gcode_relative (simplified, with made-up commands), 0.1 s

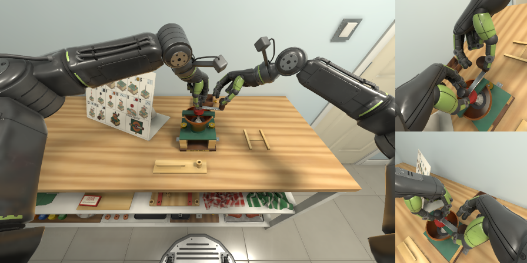R 540 -81 226, -22 60 -77, 94 34 0, 37, tips 15 21 124, 24 73 125, 6 73 126, -10 41 66, -22 39 59. L 531 -7 215, -1 0 -100, -91 41 1, 21, tips 15 -29 124, 23 -65 125, 6 -65 125, -10 -40 66, -22 -39 59. Base. Head 0 46. Camera 105 -1 499, 70 0 -72, 0 -100 0

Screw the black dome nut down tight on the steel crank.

T1 G91 G1 X0.1 Y-0.4 Z-0.1 A0.0 B0.0 C0.0 S36.3
T2 G91 G1 X1.0 Y0.4 Z-0.2 A0.4 B-0.4 C3.9 S17.5
T2 M100 (thumb) 0.2 -2.1 -1.1
T2 M100 (middle) -0.5 -0.7 -1.0
